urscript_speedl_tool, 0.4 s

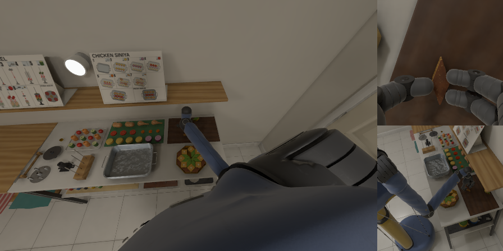R -16 904 631, 0 100 0, -40 0 91, 16, tips 0 -20 158, 15 18 160, -15 18 160. Base. Head -29 52. Camera 949, 0 79 62, 100 0 0

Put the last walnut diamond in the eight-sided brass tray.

speedl(in_tool([0.058, -0.122, -0.061, -0.01, -0.01, 0.02]), a=5)
rq_move(253)
set_thumb([0.000, 0.000, 0.000])
set_index([0.000, 0.000, 0.000])
set_middle([0.000, 0.000, 0.000])
set_base([0.000, 0.000, 0.000])
set_head([0.00, 0.00])
